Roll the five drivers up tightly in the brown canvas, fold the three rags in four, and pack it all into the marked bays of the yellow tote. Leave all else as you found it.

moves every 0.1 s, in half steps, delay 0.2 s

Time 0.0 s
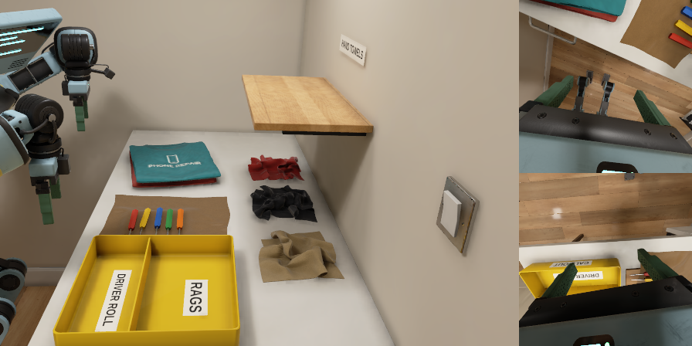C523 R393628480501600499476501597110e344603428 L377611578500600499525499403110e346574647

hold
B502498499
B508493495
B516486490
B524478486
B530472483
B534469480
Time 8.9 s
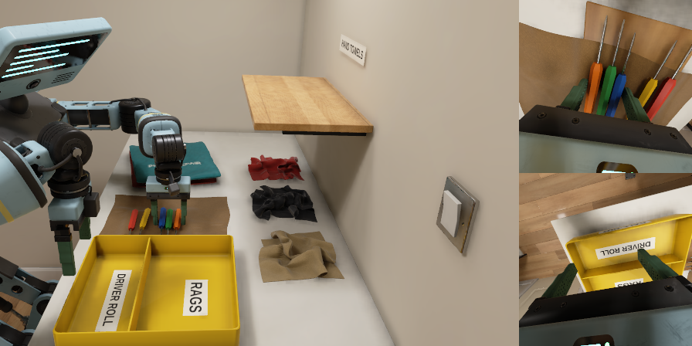C523 R421628437500600499490501600110e365603393 L447663530500600500401500490063e410609598

L500500500500500500497
hold
L500500500500500500497
hold
L500500500500500500497
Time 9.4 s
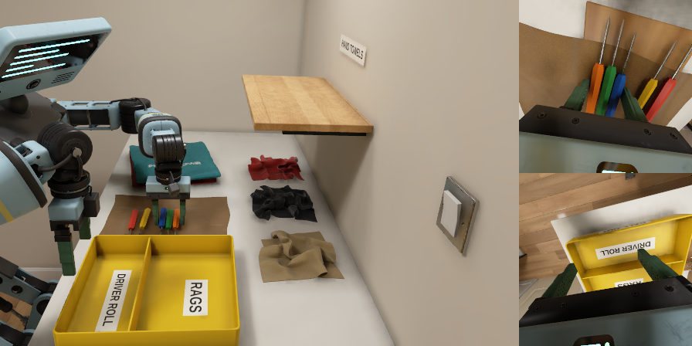C523 R421628437500600499490501600110e365603393 L447663530500600500401500490054e410609598

hold
L500502500500500500497
hold
L500500500500500500497
hold
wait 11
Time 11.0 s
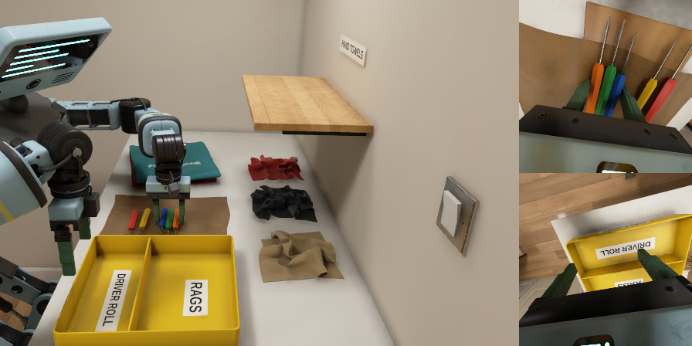C523 R421628437500600499490501600110e365603393 L447663530500600500401500490053e410609598

hold
hold
hold
hold
hold
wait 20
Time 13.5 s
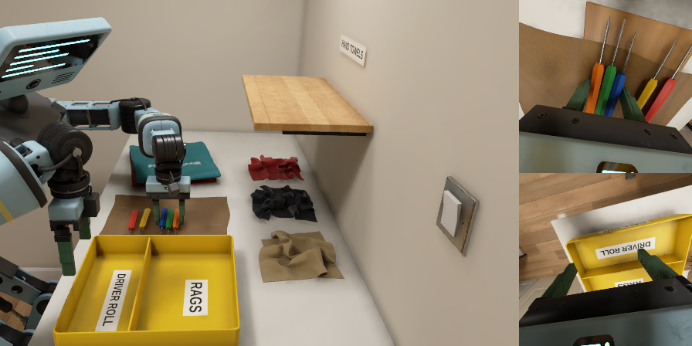C523 R421628437500600499490501600110e365603393 L447663530500600500401500490053e410609598

hold
hold
hold
hold
hold
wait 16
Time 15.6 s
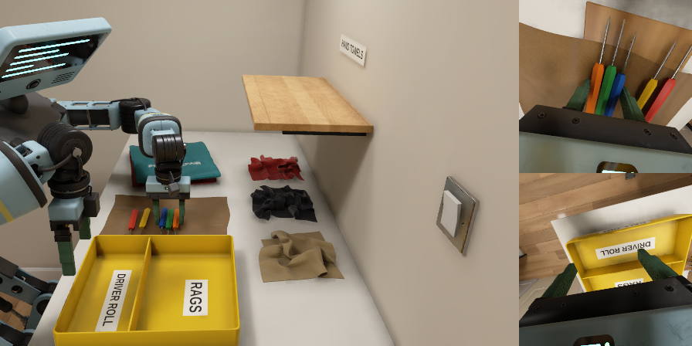C523 R421628437500600499490501600110e365603393 L447663530500600500401500490053e410609598

hold
hold
hold
hold
hold
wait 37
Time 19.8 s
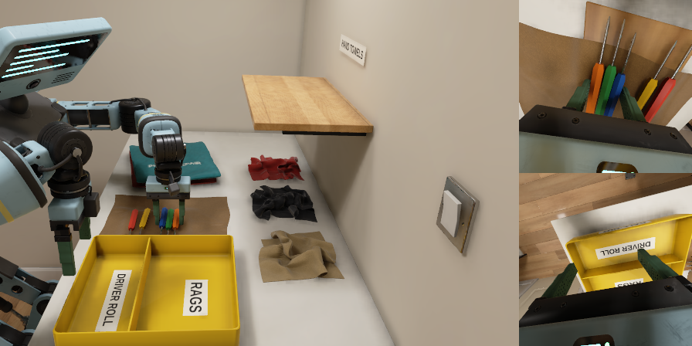C523 R421628437500600499490501600110e365603393 L447663530500600500401500490053e410609598

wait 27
L502494504
L502490510500498500500
L501492523
L501496533
L501498541
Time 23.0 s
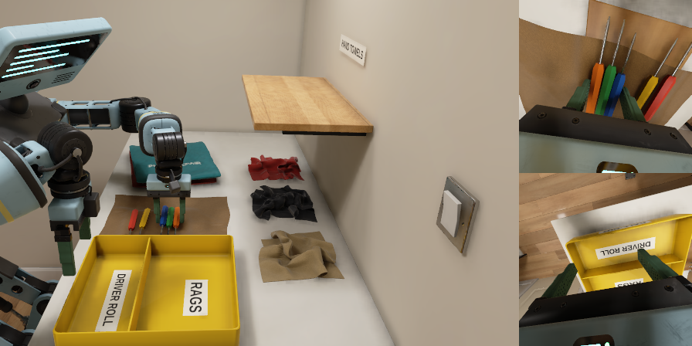C523 R421628437500600499490501600110e365603393 L447661532500600500401500489053e410608599

L500500545
L501500544e497494537
L503500540
L502504528
L501510517
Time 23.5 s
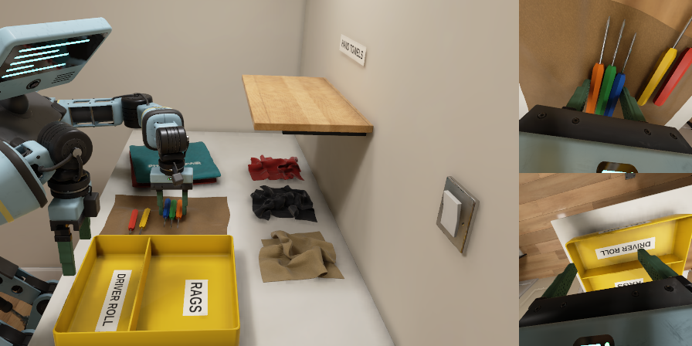C523 R421628437500600499490501600110e365603393 L447661543500600500401500489053e410608609

L502508507
hold
L500500500
hold
hold
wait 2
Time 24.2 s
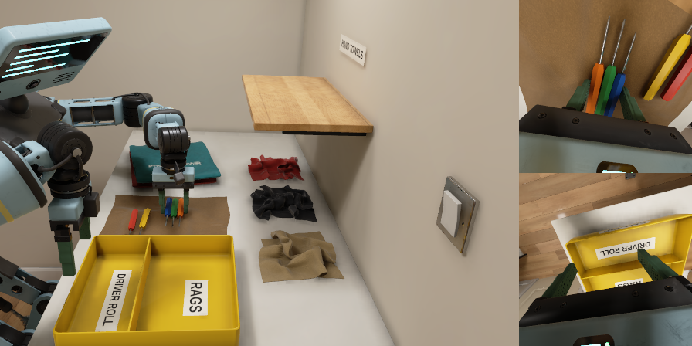C523 R421628437500600499490501600110e365603393 L447663546500600500401500489053e409609613

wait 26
L500502500
L500504500
L500500500
hold
hold
hold
hold
hold
hold
hold
hold
hold
L500500500500500500508
hold
hold
hold
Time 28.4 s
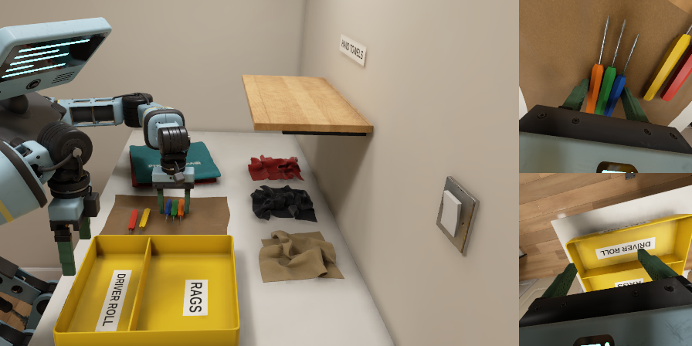C523 R421628437500600499490501600110e365603393 L447663546500600500401500489061e409609613

hold
hold
hold
hold
L500484500
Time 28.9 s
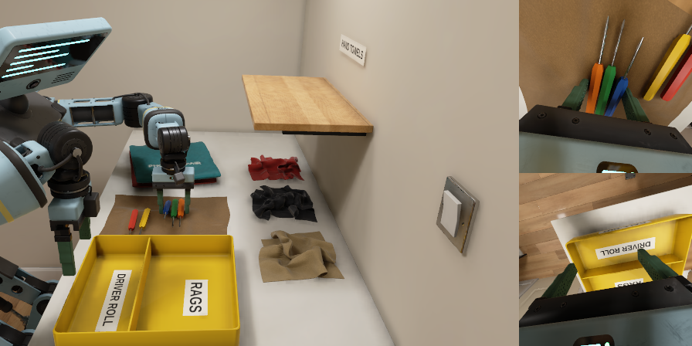C523 R421628437500600499490501600110e365603393 L447663546500600500401500489061e409609613

L500468500
L495462496500502500500
L488466487
L471474469
L455484455
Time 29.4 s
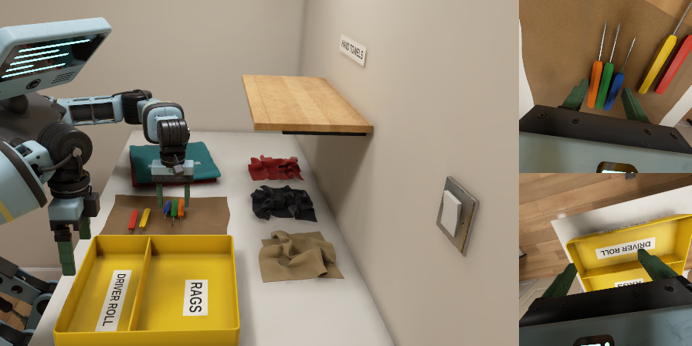C523 R421628437500600499490501600110e365603393 L447656545500600500401500490061e409606613

L449492452
L450498456e501490477
L451506459
L451512462
L461514471
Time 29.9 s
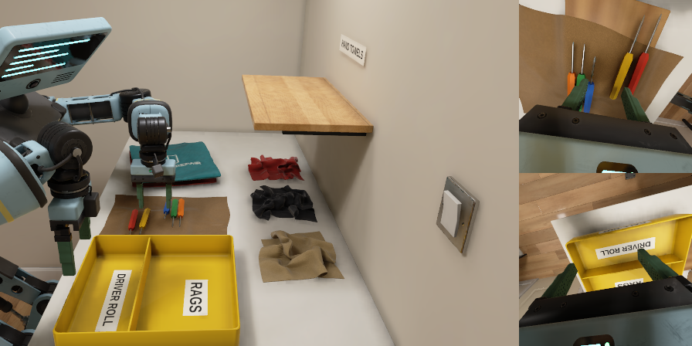C523 R421628437500600499490501600110e365602393 L435653534500600500401500490061e409603608

L472512481
L485508490
hold
hold
hold
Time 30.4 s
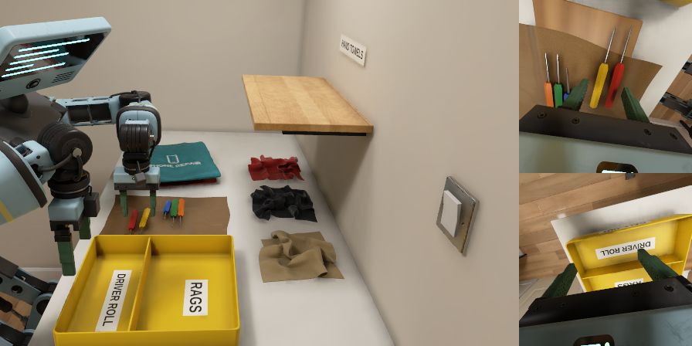C523 R421628437500600499490501600110e365602393 L427656528500600500401500490061e410604603

L499506502
L497514500
L497522500
L498526499
L500524500
L500518500
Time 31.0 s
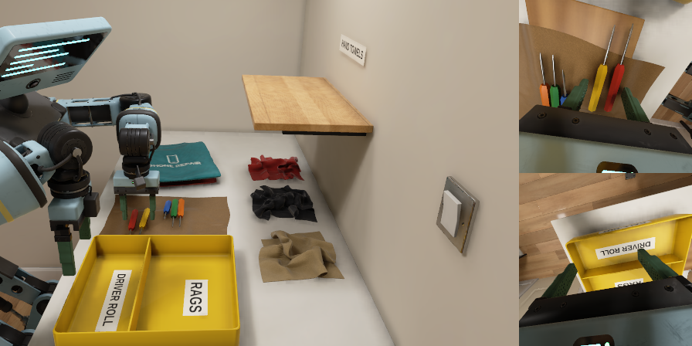C523 R421628437500600499490501600110e365602393 L427659528500600500401500490061e410606604

L500508500502500501500
hold
hold
hold
L500500500500500500497
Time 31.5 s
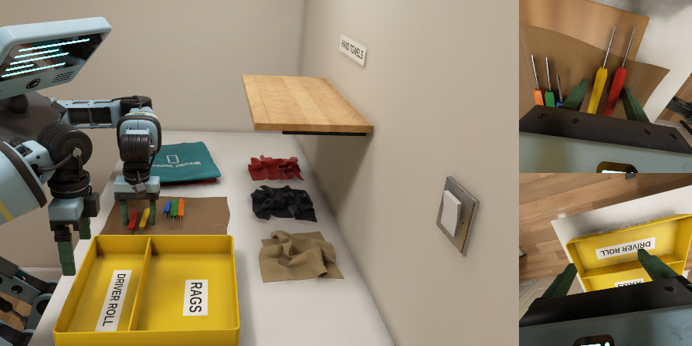C523 R421628437500600499490501600110e365602393 L427662528499600500401499490061e410608603

hold
L500500500500500500497
hold
L500500500500500500497
hold
L500500500500500500497
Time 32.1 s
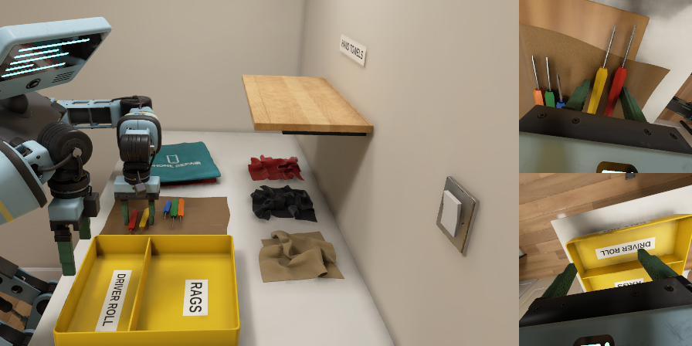C523 R421628437500600499490501600110e365602393 L427662528499600500401499490054e410608603

hold
L500500500500500500497
hold
L500500500500500500497
hold
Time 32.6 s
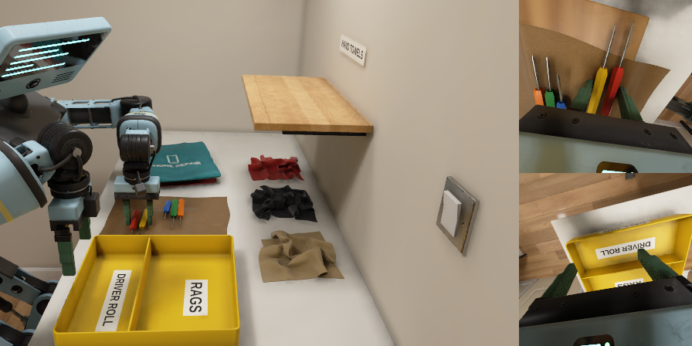C523 R421628437500600499490501600110e365602393 L427662528499600500401499490045e410608603

L500500500500500500497
hold
hold
hold
L500500500500500500497
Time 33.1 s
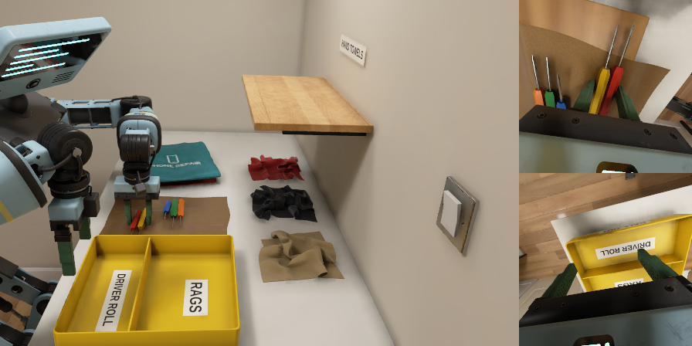C523 R421628437500600499490501600110e365602393 L427662528499600500401499490039e410608603

hold
L500500500500500500497
hold
L500500500500500500497
hold
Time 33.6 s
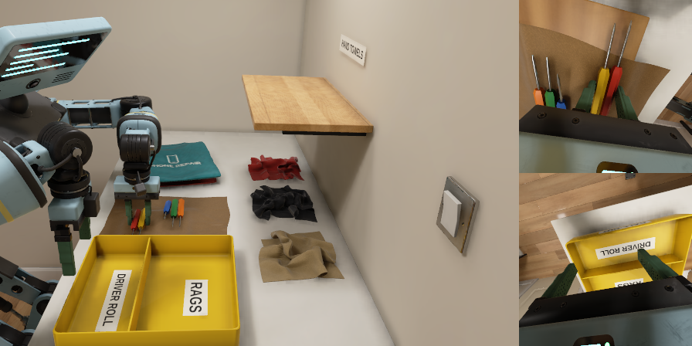C523 R421628437500600499490501600110e365602393 L427662528499600500401499490035e410608603

L500500500500500500497
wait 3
L500488500
L500474503498500499500
L503468505
L508472509e498480509
L521480518e498484511
L533484526e497488519
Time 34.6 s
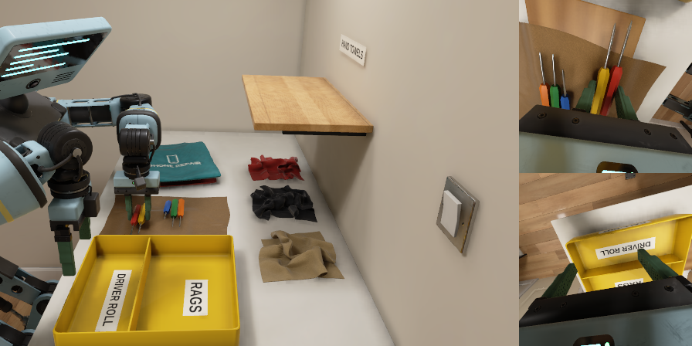C523 R421628437500600499490501600110e365602393 L427658529500600500401500490035e410606604

L543488533
L546494535
L545498534
L542500534
L539506531
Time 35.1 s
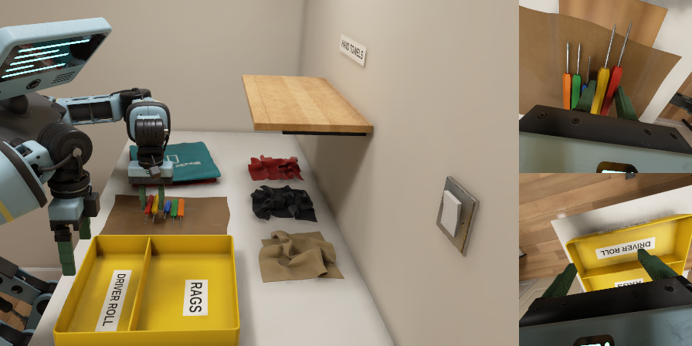C523 R421628437500600499490501600110e365603393 L436654536500600500401500490035e409604608

L537510527
L530510521
L521508516
L511506509
hold
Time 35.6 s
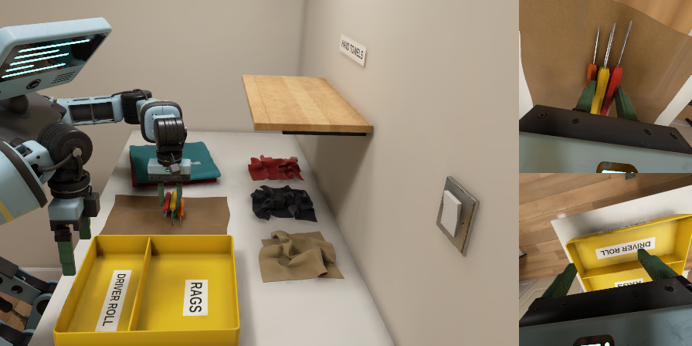C523 R421628437500600499490501600110e365603393 L446656544500600500401500490035e409606612

hold
hold
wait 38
L500502500
L501504498
L503504500
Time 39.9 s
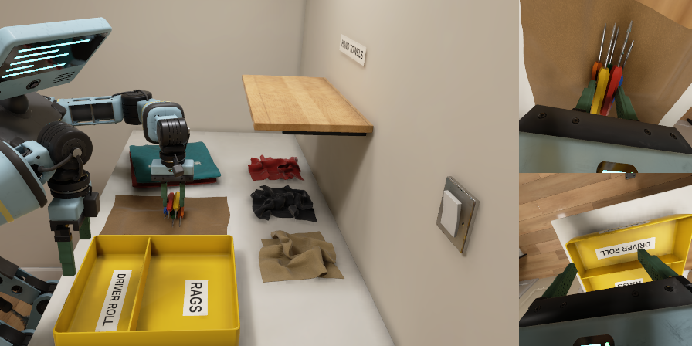C523 R421628437500600499490501600110e365603393 L447657545500600500401500490035e409606612

L502504501
L500506500
L500506500
L501504498
hold
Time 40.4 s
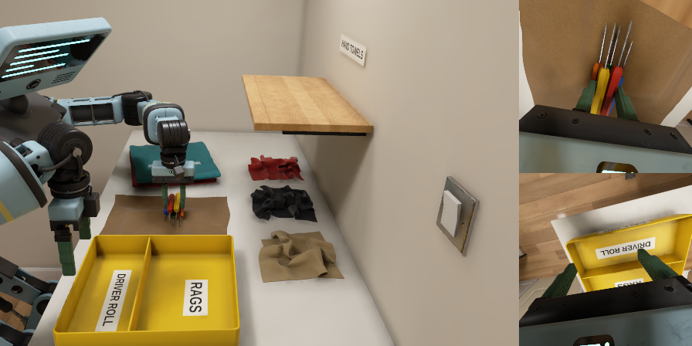C523 R421628437500600499490501600110e365603393 L448658545500600500401500490035e409607612

hold
hold
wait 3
L500500500500500500508
hold
hold
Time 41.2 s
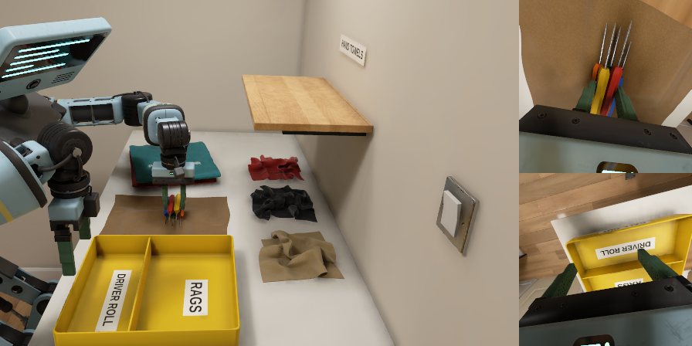C523 R421628437500600499490501600110e365603393 L448658545500600500401500490035e409607612

hold
hold
hold
hold
hold
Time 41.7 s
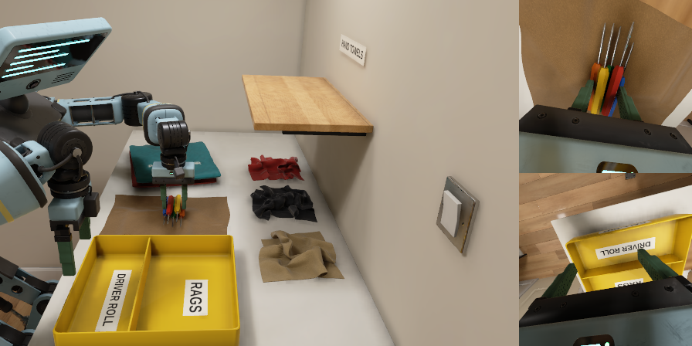C523 R421628437500600499490501600110e365603393 L448658545500600500401500490043e409607612

hold
L499490502
L499480502
L500474500
L500478500e498482499
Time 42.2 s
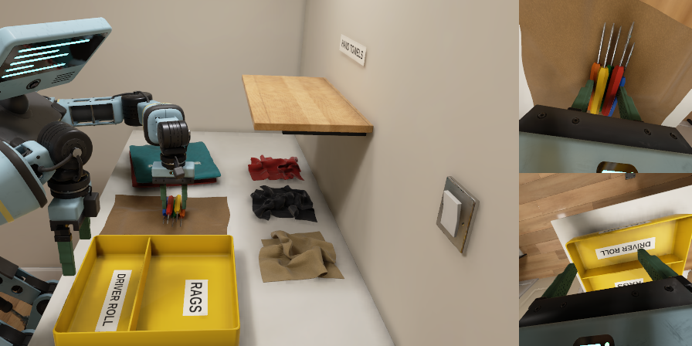C523 R421628437500600499490501600110e365603393 L448658545500600500401500490043e409607612

L500486500
hold
hold
hold
hold
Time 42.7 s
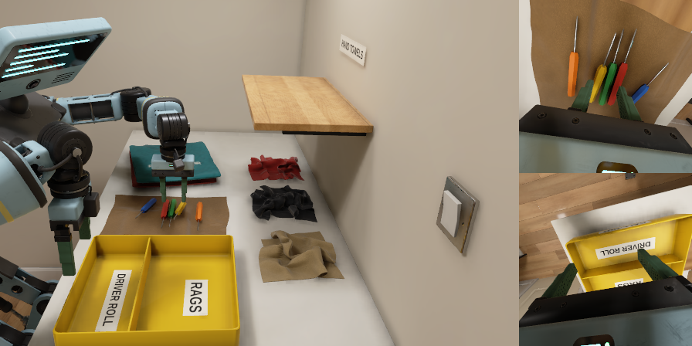C523 R421628437500600499490501600110e365603393 L448653545500600500401500490043e409604612

L500500500
hold
hold
hold
hold
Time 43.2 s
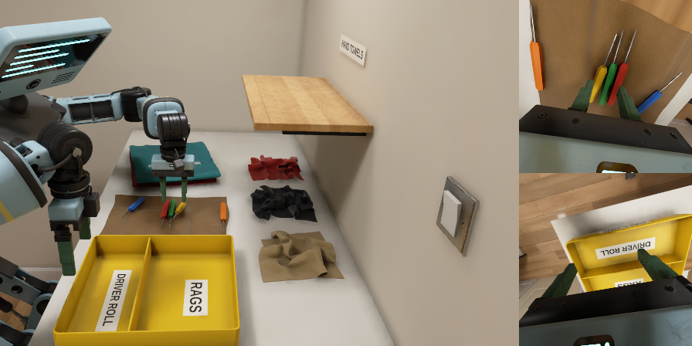C523 R421628437500600499490501600110e365603393 L448653545500600500401500490043e409604612

hold
hold
hold
hold
hold
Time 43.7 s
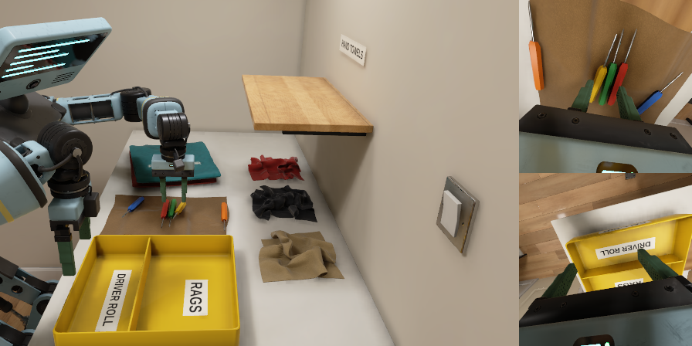C523 R421628437500600499490501600110e365603393 L448653545500600500401500490043e409604612

hold
hold
L514500502
L530500502
L546504503
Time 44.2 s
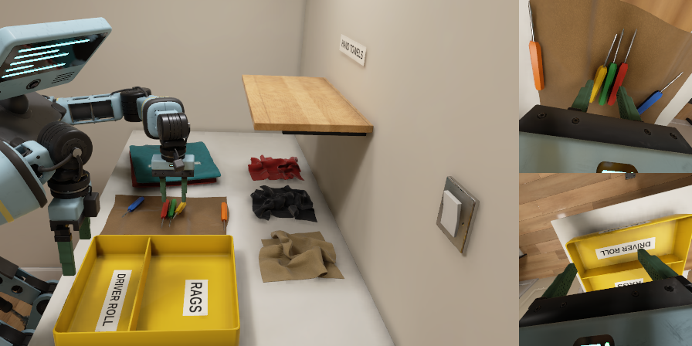C523 R421628437500600499490501600110e365603393 L448653545500600500401500490043e409604612

L557506505500500500497
L564506506
L564506506
L563508504
L560508505
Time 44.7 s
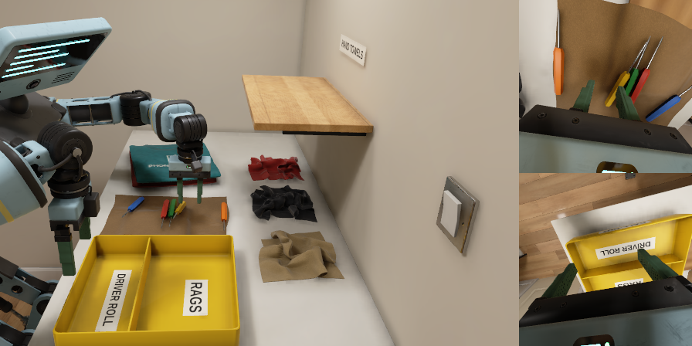C523 R421628437500600499490501600110e365603393 L460654546500600500401499490040e410605604

L538506502
hold
Le503512497
L507500501
L523506501
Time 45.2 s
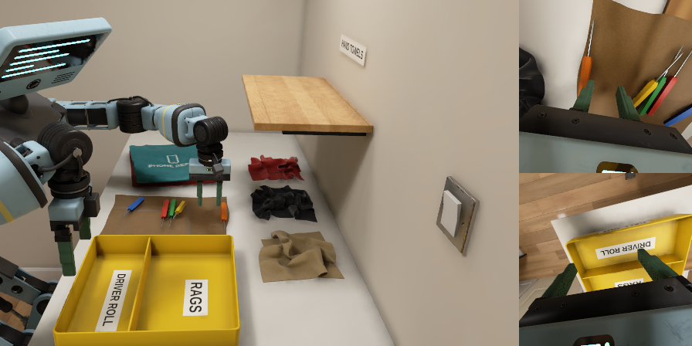C523 R421628437500600499490501600110e365603393 L472656547500600500401500490040e410607593

L534508501
L536508502500500500497
L521504503
L507502501
hold
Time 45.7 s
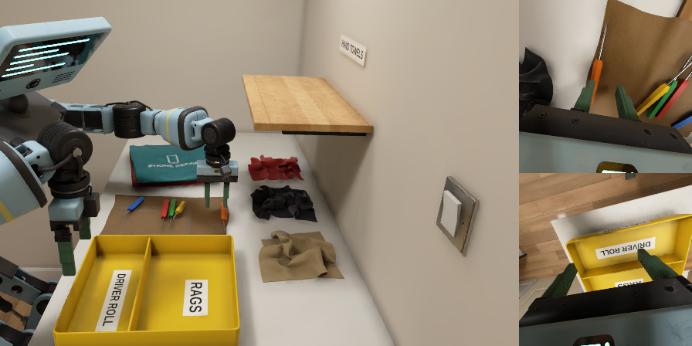C523 R421629437500600499490501600110e365602393 L478657548499600500401499490037e409608582

hold
hold
hold
L507502501501500496500
L511504502501500490500
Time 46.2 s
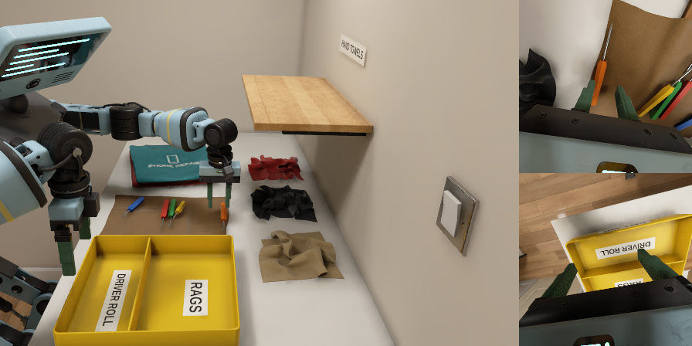C523 R421628437500600499490501600110e365602393 L479657548500600500401500490037e409608580

L513506501502502489497
L511508502501502487500
L510508501501502487500
L510508501501500487500
L507510498
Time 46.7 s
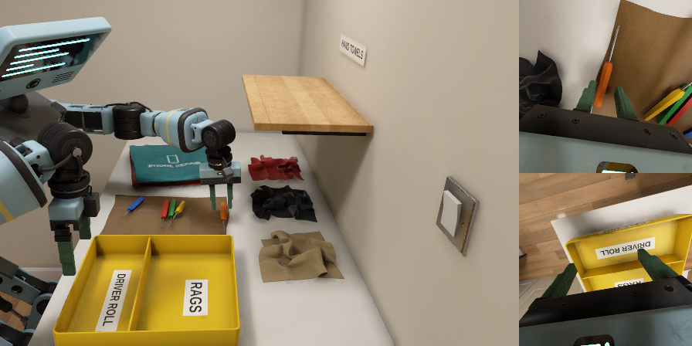C523 R421628437500600499490501600110e365602393 L481659548508600501401508491034e410609585

L503512500
L502512501500500500497
L500510500500500500497
L500510500
L500512500
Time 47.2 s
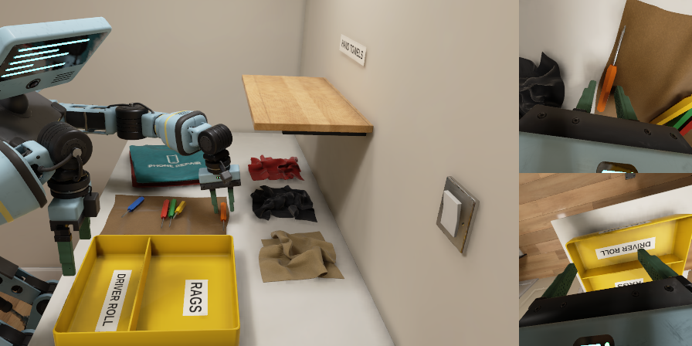C523 R421628437500600499490501600110e365602393 L483661549514599502401514491032e410611589

L500512500
L500508500
hold
hold
L502500501500500500497
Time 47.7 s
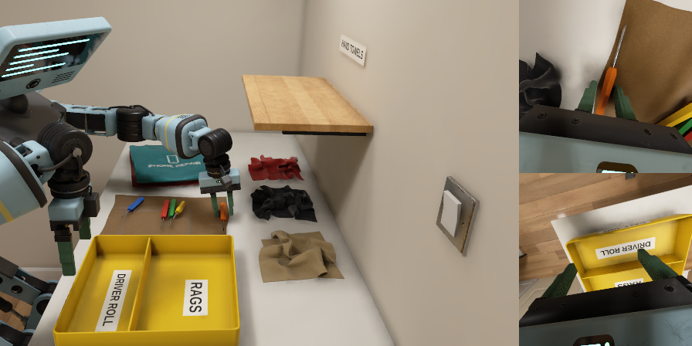C523 R421628437500600499490501600110e365602393 L483664549514599502401514491031e410612589

hold
L500500500500500500497
hold
L500500500500500500497
hold
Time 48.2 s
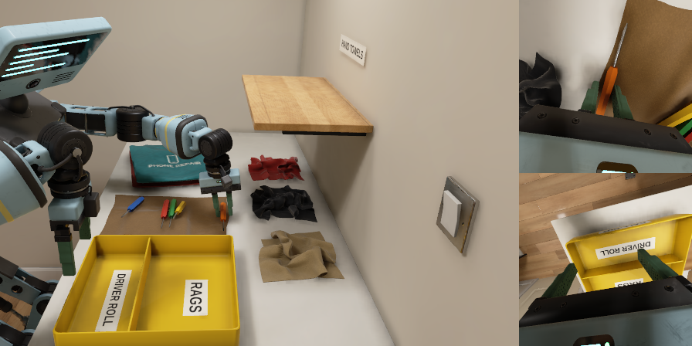C523 R421628437500600499490501600110e365602393 L483664549514599502401514491025e410612589

L500500500500500500497
hold
L500500500500500500497
hold
L500500500500500500497
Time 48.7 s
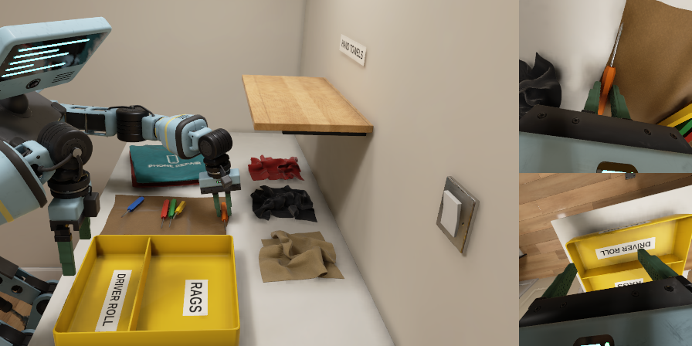C523 R421628437500600499490501600110e365602393 L483664549514599502401514491019e410612589

hold
L500500500500500500497
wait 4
L493484499
L480470498500500503500
L463462497499500504500
L450466493499498507500
L437470493499498507500
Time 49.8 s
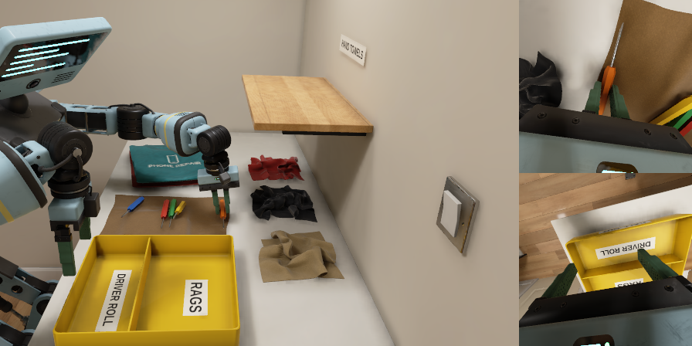C523 R421628437500600499490501600110e365602393 L481661549513599502401513491017e410611591

L427476492499500510500
L423484494499500510500e499494544
L422492492499500510500e498496538
L419498493499500507500e497502540
L419504493500500506500e495508539
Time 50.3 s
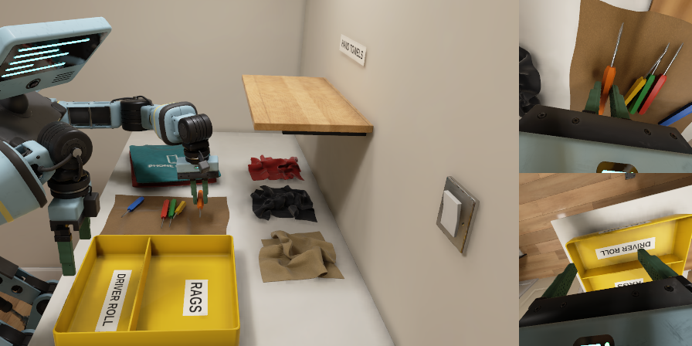C523 R421628437500600499490501600110e365602393 L464654546506600501401506490017e410609604

L422508492500500506500e496510529
L423510491e496510526
L432514493499500504500
L442520497
L459526496
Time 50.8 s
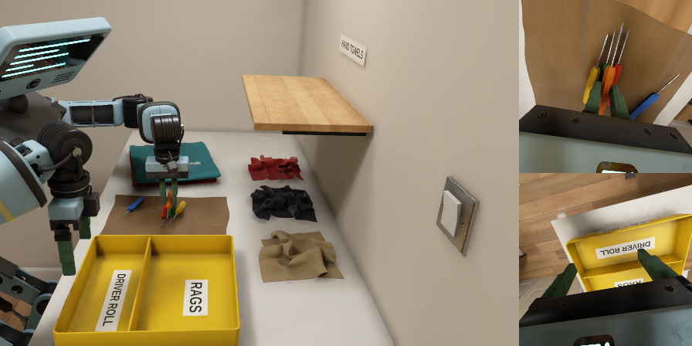C523 R421628437501600499490501600110e365602393 L443654544502600500401502490017e409610613

L476532497
L490522499
L497508500
hold
hold
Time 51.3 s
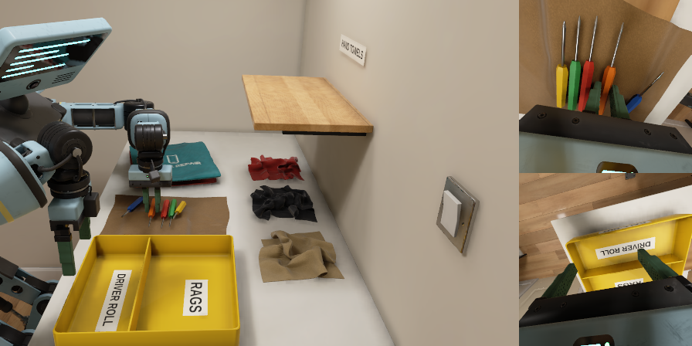C523 R421628437500600499490501600110e365603393 L433661543501600500401501490017e409615616

hold
L500502500
L501504498
L503506500502500501500
L503506500
L502506501
L500500500
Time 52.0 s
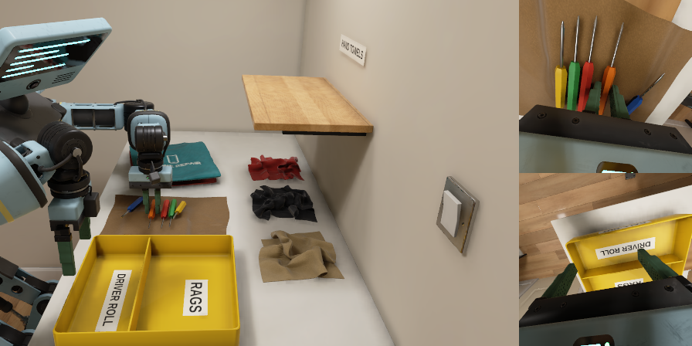C523 R421628437500600499490501600110e365603393 L433662543500600500401500490017e409615615

hold
hold
hold
hold
hold
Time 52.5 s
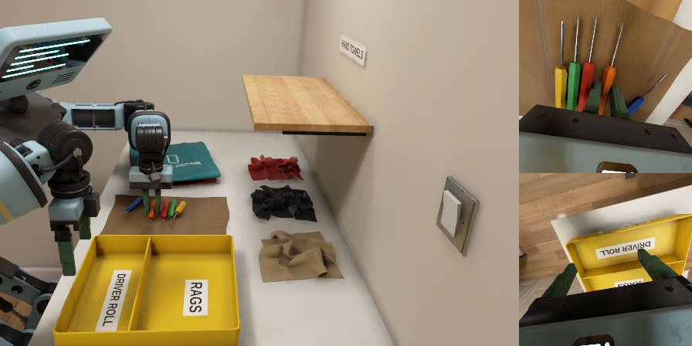C523 R421628437500600499490501600110e365603393 L433662543500600500401500490017e409615615

hold
hold
L500500500500500500508
hold
hold
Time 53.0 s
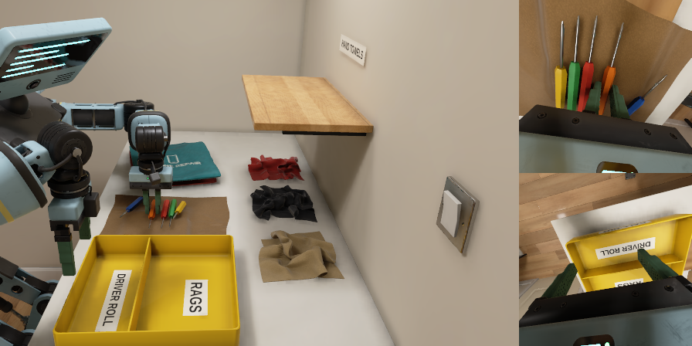C523 R421628437500600499490501600110e365603393 L433662543500600500401500490017e409615615

hold
hold
hold
hold
hold
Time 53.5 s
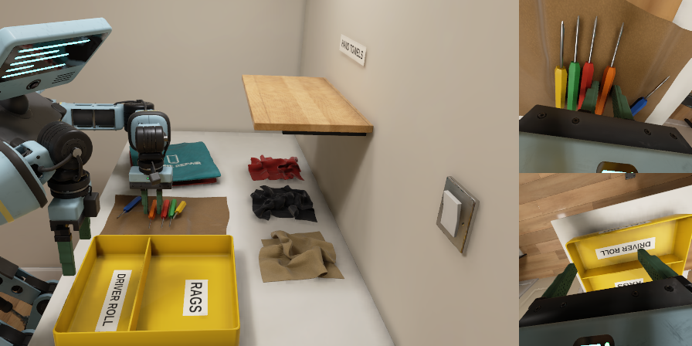C523 R421628437500600499490501600110e365603393 L433662543500600500401500490025e409615615

hold
L499486502
L500472503
L503474508
L510486516499500502500
